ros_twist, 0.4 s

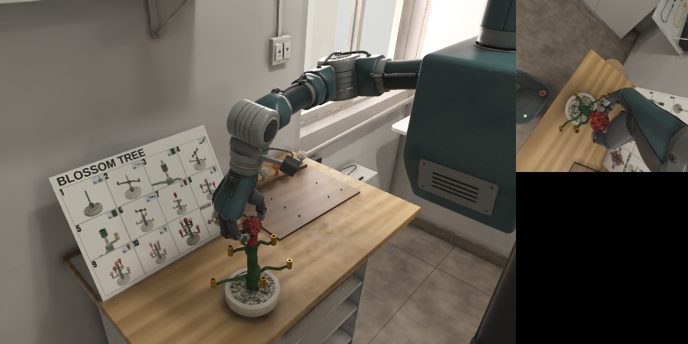R 356 183 215, 4 -47 -88, 10 88 -46, 35, tips 14 21 124, 24 71 125, 7 71 125, -10 41 59, -22 41 54. Camera -97 619 703, 61 -61 -50, -70 -71 1

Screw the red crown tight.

twist: {linear: {x: 0.007, y: -0.001, z: 0.000}, angular: {x: 0.01, y: 0.01, z: -2.07}}
gripper: {position: 0.020}
thumb: {thumb_x: 0.004, thumb_y: 0.000, thumb_z: 0.000}
index: {index_x: 0.000, index_y: 0.000, index_z: 0.000}
middle: {middle_x: 0.000, middle_y: 0.000, middle_z: 0.000}
ring: {ring_x: 0.000, ring_y: 0.000, ring_z: 0.000}
little: {little_x: 0.000, little_y: 0.000, little_z: 0.000}
